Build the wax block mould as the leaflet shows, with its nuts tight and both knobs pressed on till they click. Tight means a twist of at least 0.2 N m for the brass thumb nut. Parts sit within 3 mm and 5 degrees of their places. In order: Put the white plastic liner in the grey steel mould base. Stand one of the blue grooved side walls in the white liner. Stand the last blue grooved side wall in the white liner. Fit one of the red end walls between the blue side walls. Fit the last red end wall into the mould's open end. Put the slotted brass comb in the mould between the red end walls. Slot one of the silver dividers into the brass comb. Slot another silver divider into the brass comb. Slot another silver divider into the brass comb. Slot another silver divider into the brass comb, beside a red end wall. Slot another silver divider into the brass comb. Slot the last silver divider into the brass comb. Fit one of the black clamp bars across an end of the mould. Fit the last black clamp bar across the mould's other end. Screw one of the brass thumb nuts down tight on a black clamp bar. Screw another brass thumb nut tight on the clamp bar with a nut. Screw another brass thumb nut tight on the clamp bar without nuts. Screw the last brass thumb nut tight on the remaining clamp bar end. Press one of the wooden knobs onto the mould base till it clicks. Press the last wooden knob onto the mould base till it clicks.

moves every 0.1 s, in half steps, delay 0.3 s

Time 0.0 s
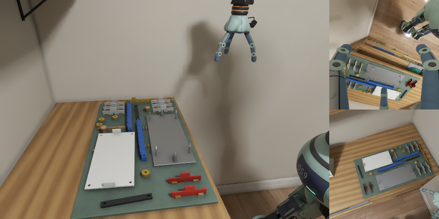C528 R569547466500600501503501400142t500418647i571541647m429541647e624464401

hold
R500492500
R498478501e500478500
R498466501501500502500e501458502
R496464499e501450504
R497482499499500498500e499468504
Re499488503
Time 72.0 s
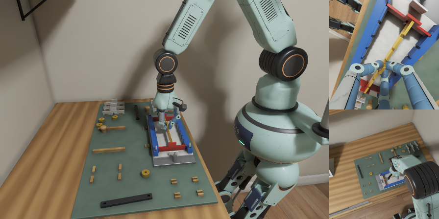C528 R504606425503600501401504484000t500489646i504504645m494504645e551472433

R498510500
R498510500
R500510500
R500510500
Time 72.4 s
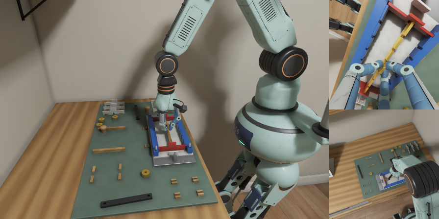C528 R504608425503600499401503484000t500489646i504504645m494504645e550473433

hold
hold
Rt500515491i482489486m518489487
R500500500t500505497i494496496m506496496
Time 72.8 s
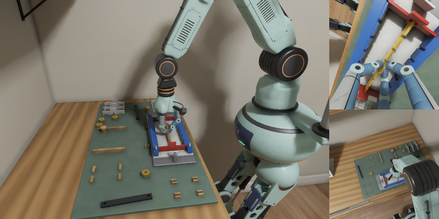C528 R504610425503600499401503484000t500489646i504504645m494504645e548474433

Rt500499500i501500500m499500500
R500498500t500497500i503501500m497502500
R500484500t500496500i503502500m497502500
R500470502500502500500
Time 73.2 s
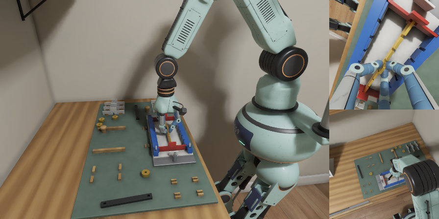C528 R504610425503600499401503484002t500488646i505505646m493505645e548474433

R501464516502514498500t500499500i502501500
R503466534502528498500t500502500
R502476559504548497500
R504486579505568497500t500501500i504502500m497501500
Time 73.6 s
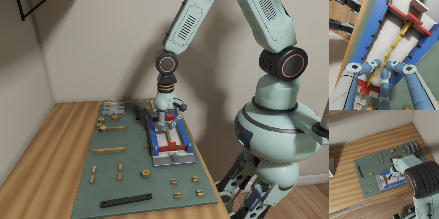C528 R504605426503600499401503487009t500484646i508507646m490507645e551472434

R502496593505580497500t500499500i505501500m497501501
R504498603507586496500t500498500m497501501
R504500603509586496500i503500501m498501501
R504500601509586496500
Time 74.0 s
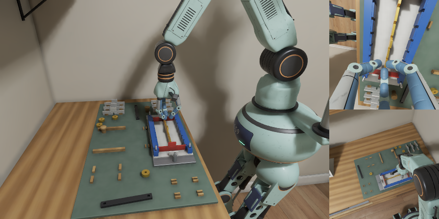C528 R505601443505600500407505536012t500485646i511508646m488507645e554469442

R505500599509586496500
R505502595511580496500
R504508579510564498500m499500500
R503514556508546498500
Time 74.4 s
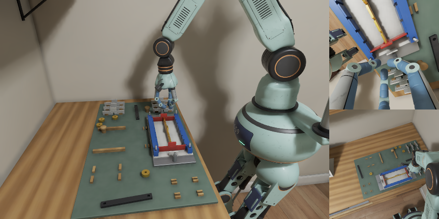C528 R506601463508600501442504582016t500484646i514508647m487508646e553470449

R500514531506526499500
R500512510504510499500
R500508500
hold
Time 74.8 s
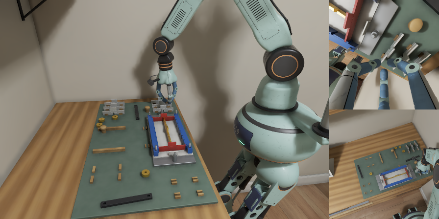C528 R507603479511599502484500599016t500484646i514508647m486508646e551473458

hold
hold
R500510500498500502500
R500520500498498502500
R498526502
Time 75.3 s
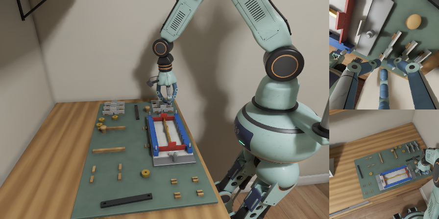C528 R507604479511599503485499599016t500484646i514508647m486508646e550473458

R498528500
R500528500
R500522500
R502514500
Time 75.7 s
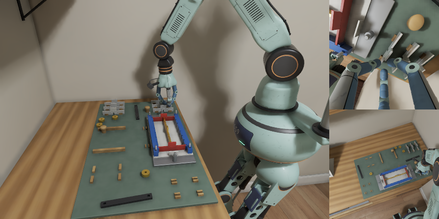C528 R507608479510599502484500599016t500484646i514508647m486508646e548475459

R500508500t500504500i495498500m504498500
R500504500
Rt500504501i495498500
Rt500504501i495497500m500500499
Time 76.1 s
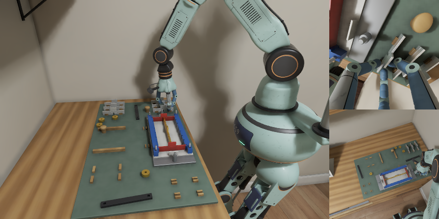C528 R507613479510599502484500599016t500484646i514508647m486508646e545478460

Rt500505500i495497499m500500499
Rt500502499i498498499m503498499
Rt500505497i494495496m508495497
Rt500510494i489492492m513492493
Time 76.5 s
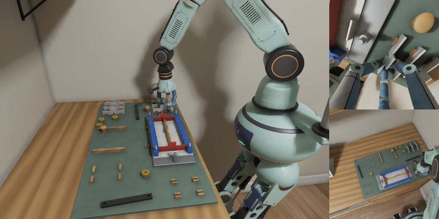C528 R507613479510599502484500599008t500488647i509506647m487507647e545478460

R500500500t500512493i486490490m513492492
R500484500t500512493i489491491m509494494
R500464500i490491492m508494495
R499448496
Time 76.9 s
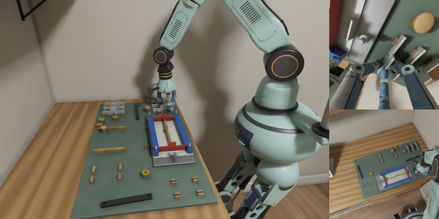C528 R507613479510599502484500599002t500489647i506505646m492505645e545478460

R502442487t500511494i488492492m510493493
R504446471500500502500
R504454450498500502500
R507470421499500504500
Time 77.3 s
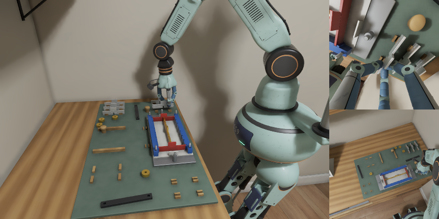C528 R506606479510600502484499599001t500490646i505505645m493505644e549474458

R511486400499502504500
R512496387499502504500
R512500385497500505500
R509504390497500507500
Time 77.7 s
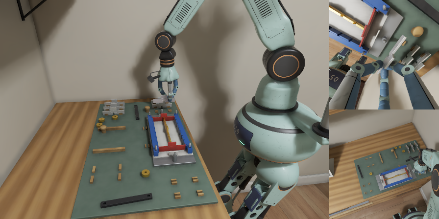C528 R507596468507600502484499599001t500490646i505505645m493505644e557467451

R509510402
R509524425496500503500
R505536452496500503500
R501532475
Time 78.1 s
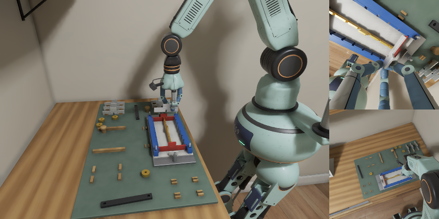C528 R510596443503600502484499599001t500490646i505505645m493505644e561465441

R500522492
hold
hold
R498500500
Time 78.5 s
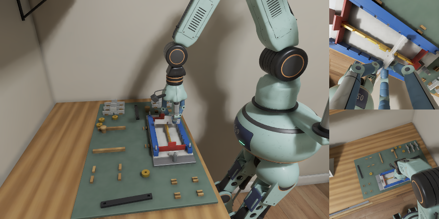C528 R511602431502600501485500599001t500490646i505505645m493505644e557467436

hold
hold
hold
R502502498497500505500
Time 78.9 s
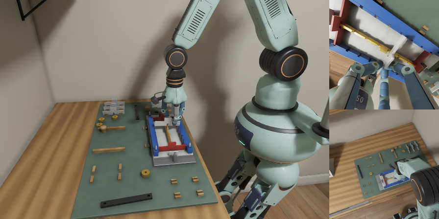C528 R511603431501600500485500599001t500490646i505505645m493505644e557468436

R501504496489498508500
R499506496489498508500
R498506498495498505500
R498506502
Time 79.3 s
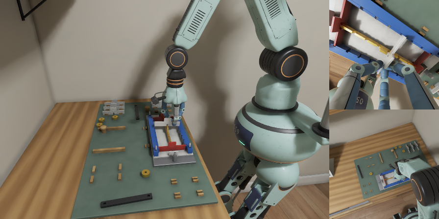C528 R511604430499600498484502599001t500490646i505505645m493505644e557467437

R499504504
R499504506
R499502506
R500502502
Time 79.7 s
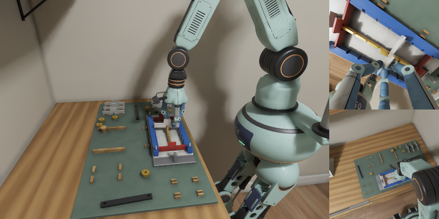C528 R510605430496600494483505598001t500490646i505505645m494505644e557467438

R500502498i489491492
R501504496
R503502493
R503502495500500498500
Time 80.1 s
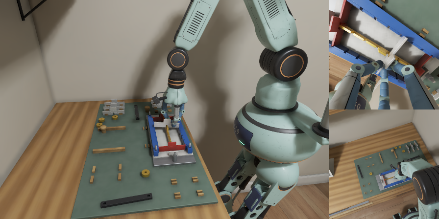C528 R510606431496600494483505598001t500490646i505505645m493504644e556468438

R502502502501500496500
R501502506
R499502506499502496500m510493494
R501502504499502496500
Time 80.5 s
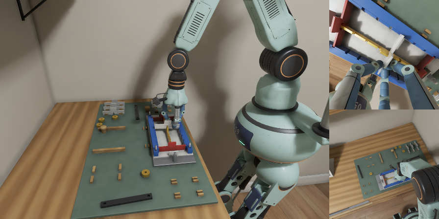C528 R511606430497600494483505598001t500490646i505505645m494505644e556468437

R502502498501498496500
R501502496i488492492
R501502496502496498500
R502502498501498496500
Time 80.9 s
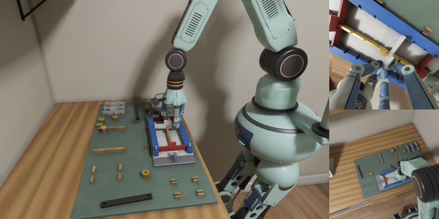C528 R511606431500600495484505599001t500489646i505504645m494504644e555469438

R498502502501504496500
R499504504499504496500
R500504502499500494500
R500504498
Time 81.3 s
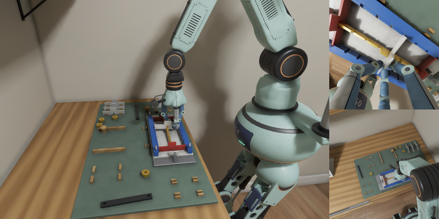C528 R511607431503600496483505598001t500490646i505505645m494505644e554469437

R498506498502500498500
R498506498
R496504499
hold
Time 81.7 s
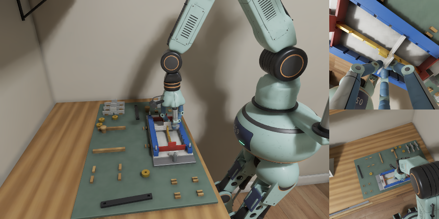C528 R511608431506600495484505599001t500490646i505505645m494505644e552471437

R502504500
R502506502
R502508502
R500508500
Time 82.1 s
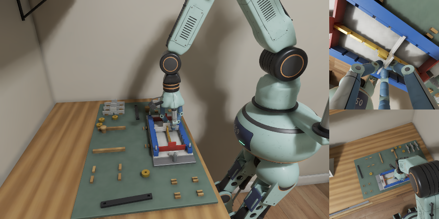C528 R510609431506600496484505599001t500490646i505505645m494505644e551471437

R500506498
Ri489492492
hold
hold
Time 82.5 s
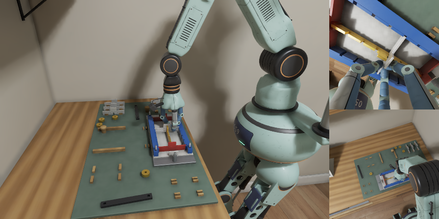C528 R510610431506600496484505599001t500490646i505505645m494505644e550472437

R500500500t500507497i493495496m506496497
R500498500t500501499i499499499m501499499
Rt500498500i501501500m499501500
R500496500i502501500
R500482500m499500500
R500468502m500499500
